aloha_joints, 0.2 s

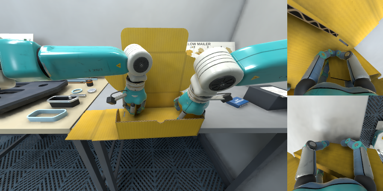R joints 63 42 -80 111 -140 80 134, 467 -158 848, 46 -6 -88, -60 72 -37, 43, tips 0 -28 123, 29 0 123, 0 29 124, -29 0 124. L joints 64 15 -66 75 -129 91 156, 492 43 836, 19 11 -98, 4 99 12, 1, tips 0 7 124, 6 0 122, 0 -8 123, -7 0 120. Torso joints 468. Base. Head 0 29. Camera 164 1 1089, 88 0 -48, 0 -100 0
[1.126, 0.258, -1.153, 1.317, -2.255, 1.586, 2.719, 0.01, 0.000, 0.007, 0.124, 0.006, 0.000, 0.122, 0.000, -0.008, 0.123, -0.007, 0.000, 0.120, 1.106, 0.739, -1.403, 1.934, -2.448, 1.403, 2.343, 0.34, 0.000, -0.028, 0.123, 0.029, 0.000, 0.123, 0.000, 0.029, 0.124, -0.029, 0.000, 0.124, 0.468, 0.000, 0.000, 0.000, 0.001, 0.500]

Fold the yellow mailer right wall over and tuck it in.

[1.111, 0.245, -1.163, 1.284, -2.247, 1.555, 2.688, 0.00, 0.000, -0.020, 0.104, -0.024, 0.000, 0.094, 0.000, 0.026, 0.093, 0.022, 0.000, 0.096, 1.090, 0.729, -1.416, 1.910, -2.474, 1.386, 2.346, 0.34, 0.000, -0.028, 0.122, 0.028, 0.000, 0.123, 0.000, 0.028, 0.124, -0.028, 0.000, 0.123, 0.467, 0.000, 0.000, 0.000, -0.001, 0.500]
